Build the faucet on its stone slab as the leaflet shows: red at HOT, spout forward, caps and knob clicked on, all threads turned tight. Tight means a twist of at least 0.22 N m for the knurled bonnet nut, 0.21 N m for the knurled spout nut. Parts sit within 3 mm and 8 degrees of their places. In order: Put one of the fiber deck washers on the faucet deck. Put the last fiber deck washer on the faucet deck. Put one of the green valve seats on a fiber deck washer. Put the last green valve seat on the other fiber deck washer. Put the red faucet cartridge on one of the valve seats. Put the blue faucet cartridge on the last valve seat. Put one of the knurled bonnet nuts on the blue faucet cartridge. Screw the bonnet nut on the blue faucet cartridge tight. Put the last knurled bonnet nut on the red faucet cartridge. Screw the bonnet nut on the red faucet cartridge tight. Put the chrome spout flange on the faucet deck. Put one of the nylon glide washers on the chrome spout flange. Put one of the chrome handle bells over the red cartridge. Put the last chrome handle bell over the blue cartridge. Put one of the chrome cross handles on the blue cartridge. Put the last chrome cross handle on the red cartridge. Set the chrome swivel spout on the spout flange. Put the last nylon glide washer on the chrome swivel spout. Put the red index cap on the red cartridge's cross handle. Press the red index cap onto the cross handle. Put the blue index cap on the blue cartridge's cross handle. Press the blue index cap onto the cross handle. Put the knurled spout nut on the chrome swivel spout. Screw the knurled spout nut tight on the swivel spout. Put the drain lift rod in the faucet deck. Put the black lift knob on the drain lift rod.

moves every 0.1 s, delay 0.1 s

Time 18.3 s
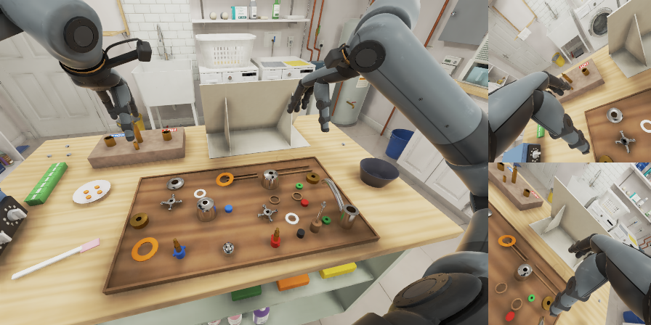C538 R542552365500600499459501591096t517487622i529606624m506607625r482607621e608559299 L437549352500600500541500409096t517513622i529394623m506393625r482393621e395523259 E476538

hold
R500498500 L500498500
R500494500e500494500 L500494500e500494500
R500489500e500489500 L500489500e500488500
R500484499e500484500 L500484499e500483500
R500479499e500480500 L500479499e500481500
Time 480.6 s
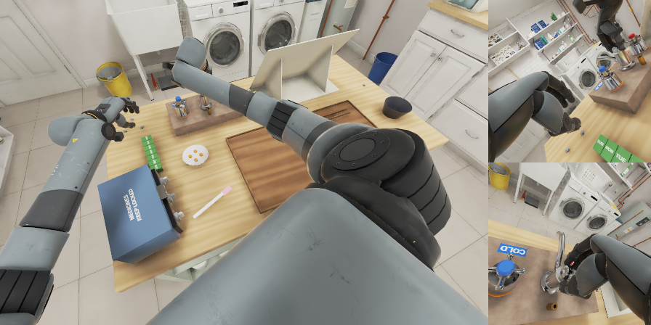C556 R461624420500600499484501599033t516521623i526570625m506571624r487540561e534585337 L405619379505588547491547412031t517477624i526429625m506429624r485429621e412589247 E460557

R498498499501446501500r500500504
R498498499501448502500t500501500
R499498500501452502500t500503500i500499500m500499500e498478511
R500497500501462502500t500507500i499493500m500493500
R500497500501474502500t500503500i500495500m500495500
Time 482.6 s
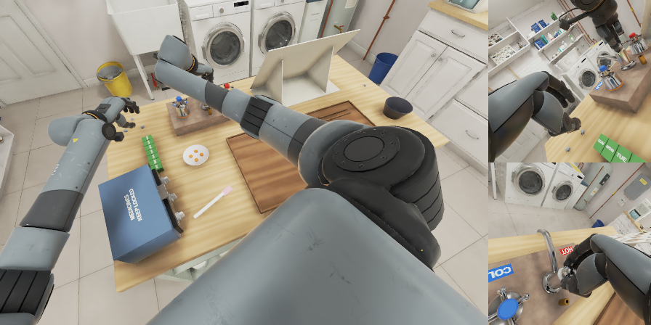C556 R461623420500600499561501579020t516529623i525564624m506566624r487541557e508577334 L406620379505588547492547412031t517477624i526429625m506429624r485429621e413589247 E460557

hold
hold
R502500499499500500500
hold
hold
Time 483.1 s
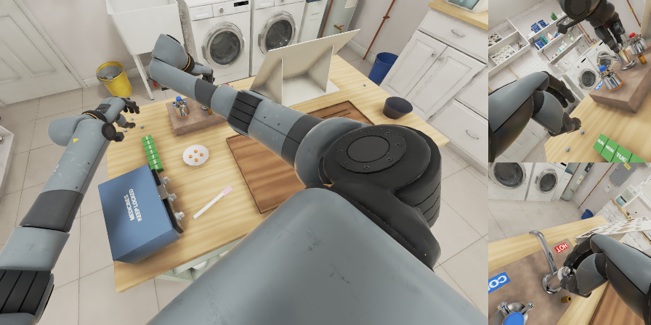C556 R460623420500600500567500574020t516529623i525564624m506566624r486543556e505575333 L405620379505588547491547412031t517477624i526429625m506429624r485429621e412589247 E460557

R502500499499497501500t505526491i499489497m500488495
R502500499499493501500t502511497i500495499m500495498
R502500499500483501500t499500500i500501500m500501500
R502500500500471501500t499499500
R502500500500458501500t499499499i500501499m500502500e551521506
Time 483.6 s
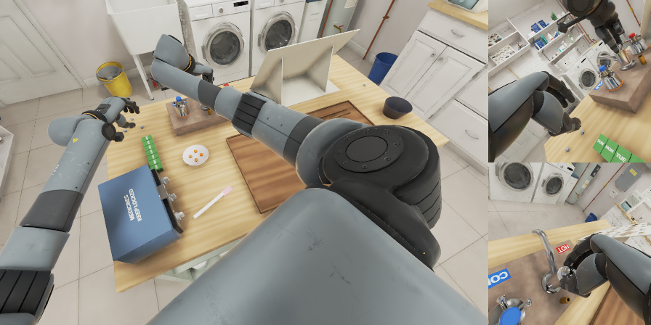C556 R460623420500600500553500585023t517527624i525566625m506566624r486543556e514581335 L405620379505588547491547412031t517477624i526429625m506429624r485429621e412589247 E460557

R502500500500450500500t499499499i500502500m500503500
R502499499501447500500t499497499i500504500m500505500
R499499499501446501500t500496500i500505500m500503500r500499505
R498499499500446502500i500504500r500497506
R498499498500446502500t501499500i500501500r500498507 L498500499
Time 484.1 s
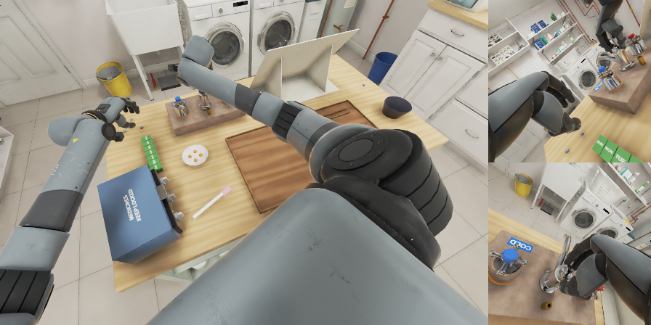C556 R460624420501600499465501594032t516522623i526571624m506571624r487542559e536585337 L405619379505588547491547412031t517477624i526429625m506429624r485429621e412589247 E460557

R499498499501447502500t501501500r500499505
R499498499501450502500m500498500r500500505e499476512 L500500500
R499497500501461502500t500507500i499494500m500493500r500500503
R500498500501475502500t500508501i499493501
R499499499t500506499i500497499m500498499r500500499 L500500500
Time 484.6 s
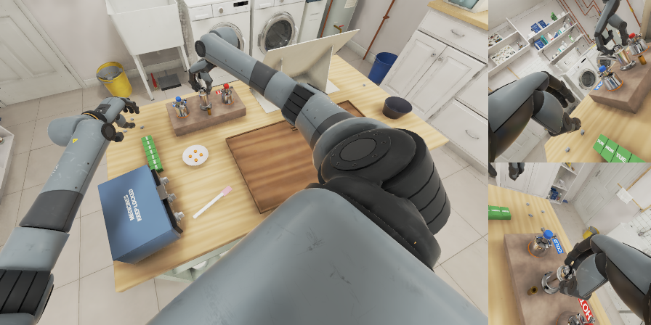C556 R461624420501600499409501541029t517523623i526570624m506569624r487540566e536576342 L405619379505588547491547412031t517477624i526429625m506429624r485429621e412589247 E460557

R499499499500501501500t502516496i500494498m500494497r500500497
R500499499500515500500t503527490i499488496m500489495
R499499500500527500500t504529489i499487496m500488495r500500497
R499499499499539500500t504529489i499485496m500486495r500500497e510520490
R499499500499548500500
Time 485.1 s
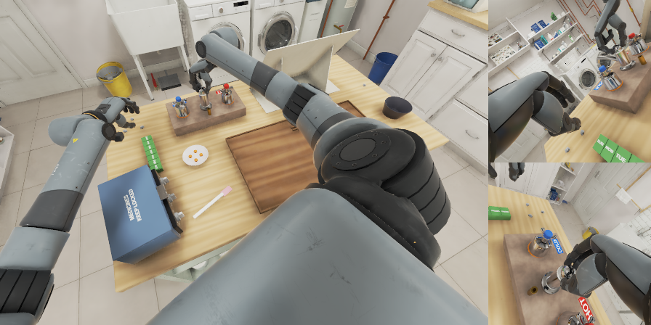C556 R461624420500600499414501552020t516529623i525566624m506565623r487540564e539578341 L405620379505588547491547412031t517477624i526429625m506429624r485429621e412589247 E460557

R499499500500552500500i499484495r500500497
R500500500500552499500t505529489i499485495r500500497
R500500500500552499500
R500500501499553499500r500501497
R500500501499553499500
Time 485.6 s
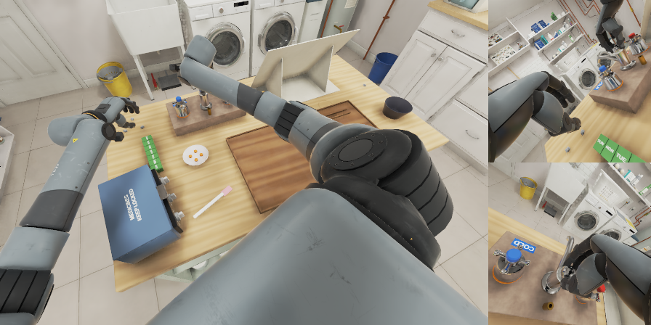C556 R460624420499600499501501600020t515528623i525565624m506564624r487540559e526585336 L405619379505588547491547412031t517477624i526429625m506429624r485429621e412589247 E460557

R500501500499551499500
R501501500500539499500t507530488r500501499
R501501500500525499500t506525492i499489497m500490496
Rt503510498i500496499m500496499
R502501499499500500500t501500500i500501500m500499500r500499501
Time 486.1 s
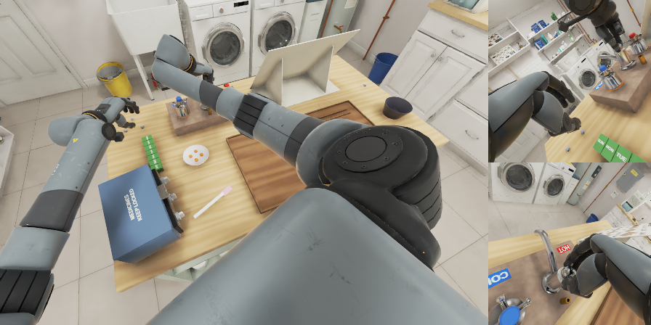C556 R460623420499600500564500577020t513528623i525565624m506565624r487542557e506577334 L405620379505588547491547412031t517477624i526429625m506429624r485429621e412589247 E460557

R502501499499486500500t501499500i500502500m500501500
R501500499500473500500t501499500i500502500
R501500500501461500500t501498500i500502500m500502500e548521505
R501499500501452500500t500496500i500504500m500504500
R501499499500448500500m500503500
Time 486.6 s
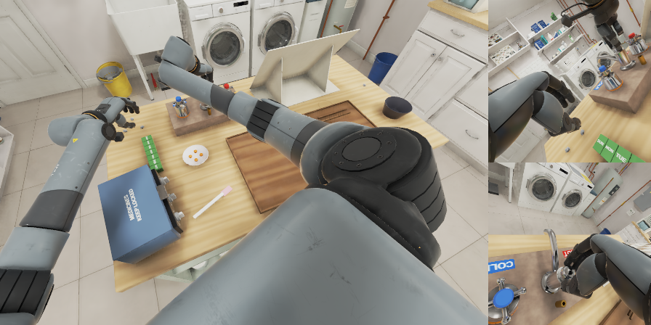C556 R460623420500600499533501594025t514525623i525568624m506566624r487541558e519584335 L405619379505588547491547412031t517477624i526429625m506429624r485429621e412589247 E460557

R500498499500447501500t500497500i500502500
R500498500500447501500t502499500m500501500r500499504
R499499500501447501500m500501500r500499505
R499499500501448502500t502500500r500499506
R500499500500451502500t502502501m500500501r500500506e499476513
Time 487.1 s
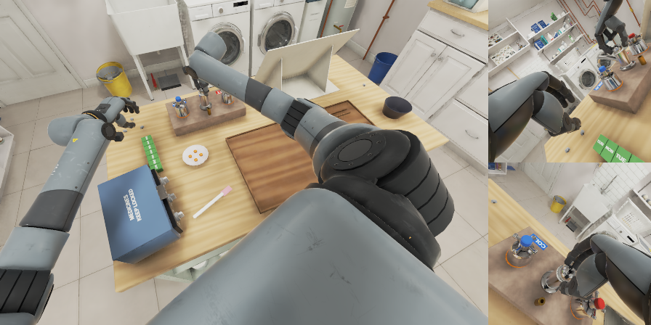C556 R461624420501600499433501574032t515522623i526571624m506570624r487540561e539582339 L405619379505588547491547412031t517477624i526429625m506429624r485429621e412589247 E460557

R500498501500461501500t501508500i499494500m500494500
R499497501500474501500t501512500i499490500m500489500
R498498499500488501500t500506500i499490500m500490500
R499498499500500501500t500503499i500500499m500500499
R501499499499512500500t502517495i500496498m500496497r500500498
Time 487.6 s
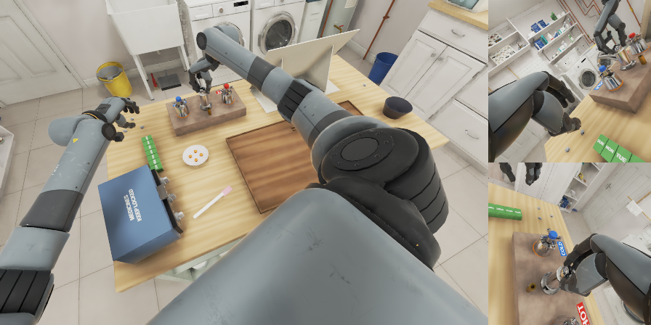C556 R461624420500600500405500532023t516526625i525565625m506564626r487540566e535576342 L405620379505588547491547412031t517477624i526429625m506429624r485429621e412589247 E460557

R501499499499523500500t503529489i499490496m500491494r500500497
R500499499500533500500t504532487i499486495m500486493
R499499499500541500500t506530488m500484493r500500497
R499499500500545500500t509530488i499485495m500481492r500500497
R499499501499545500500i499485496
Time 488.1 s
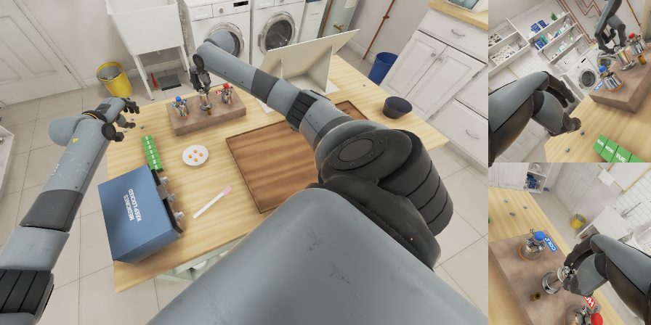C556 R461624420500600499437501577019t511530622i525565624m506566624r487540563e540583338 L405619379505588547491547412031t517477624i526429625m506429624r485429621e412589247 E460557

R500498501500536500500t512530488m500483493r500500497
R500498500500525499500
R499499499500514499500t515531488r500501497
R500499500
Rt517531487r500501498
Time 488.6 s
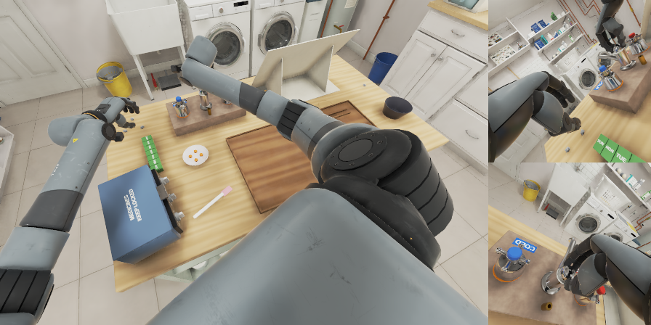C556 R461624420499600500479500598019t509529623i525565624m506565624r487540559e535585337 L405620379505588547491547412031t517477624i526429625m506429624r485429621e412589247 E460557

R500499500499501500500
Rt518532487r500501499
Rt515528490i499487496m500487494
R500499500500499500500t506512498i499495499m500494498
R500499500500496500500t499500500i500501500m500501500r500499501
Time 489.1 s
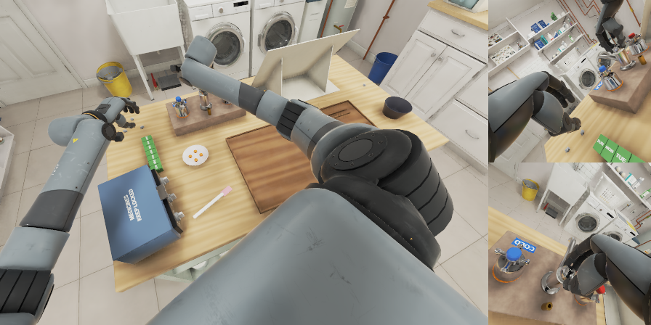C556 R460624420499600499478500598020t510529623i525565624m506565624r487542557e535585337 L405619379505588547491547412031t517477624i526429625m506429624r485429621e412589247 E460557

R500499500500494500500t499499500
R500499499500493500500t500499500i500502500m500503500e505497503
R500499499500494500500t500498500i500502500m500503500
R500500499500495500500t501496500i500504500m500505500
R500500500500491500500t504494500i500505500m500505500r500499504
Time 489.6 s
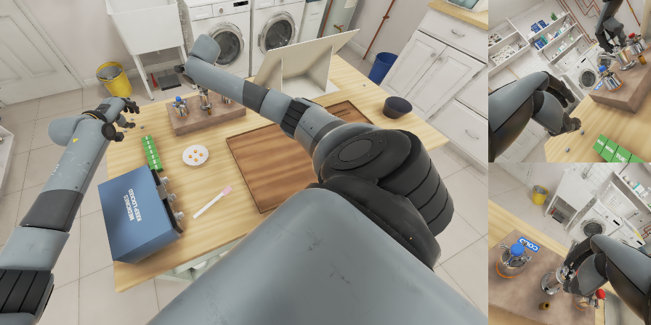C556 R460623420499600500467500594026t509526623i525568625m506568624r487541558e537584338 L405619379505588547491547412031t517477624i526429625m506429624r485429621e412589247 E460557

R500500500500486500500t506496500i500502500m500502500r500499506
R501500500500486500500t505499500
R500500500500490500500t504501500r500500505
R500500500500495500500
R500499500500498500500
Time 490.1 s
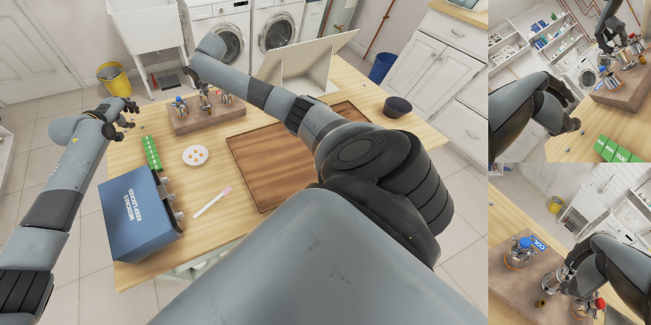C556 R460623420499600499449500586033t515522623i526571625m506571624r487540564e539583338 L405619379505588547491547412031t517477624i526429625m506429624r485429621e412589247 E460557

Rr500500501
Ri500498500m500499500r500500501
Rt500504500i500495500m500495500
Ri500495500
R500500499t500504500i499495500m500495500
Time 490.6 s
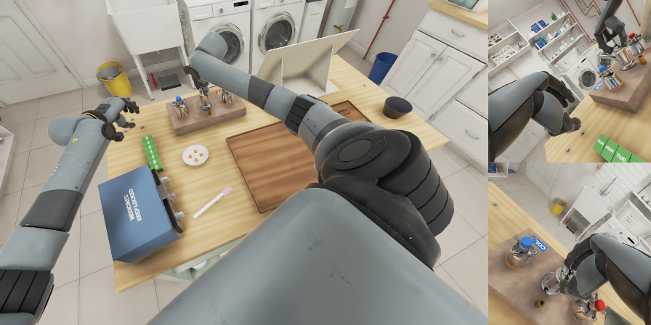C556 R460623420499600499448500585030t516523623i526569625m506569624r487540567e540583338 L405619379505588547491547412031t517477624i526429625m506429624r485429621e412589247 E460557

Rt500499500i499495500m500495500
Rt501499500i500499500m500499500
Rt501510498i500495498m500496498r500500499
Rt502522494i499489496m500491496r500500497
Rt503532488i499484494m500486493
R500500500500502500500t504530489m500486494r500500497
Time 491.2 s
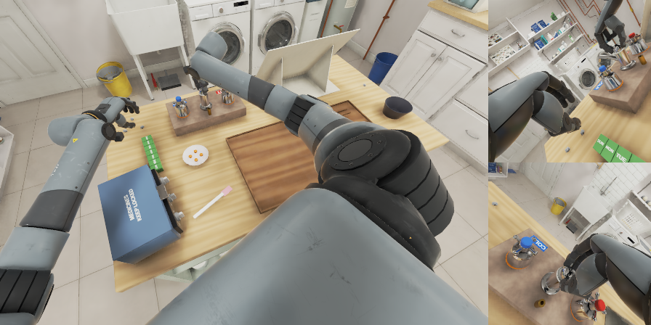C556 R460623420499600499448500585022t517527623i525565624m506565624r487540566e540583338 L405619379505588547491547412031t517477624i526429625m506429624r485429621e412589247 E460557

R500500500500504500500i499483494m500485493r500500497
R501500500500513500500m500485494r500500497
R501500500499523500500t503528490i499484495m500486494r500500497
R501500500499523500500t504528490i499485495r500500497
R502500500500516499500t506529489m500484493
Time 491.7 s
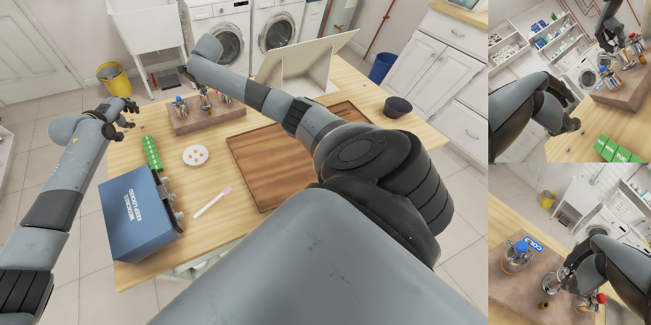C556 R460623420499600499469501595020t513528623i525563624m506565624r487540560e536584337 L405619379505588547491547412031t517477624i526429625m506429624r485429621e412589247 E460557

R502500500500509499500t509530489r500501498
Rm500483493r500501498
R504500500 L502499500
L502499500
Rt508525491i499489496m500485494r500501499
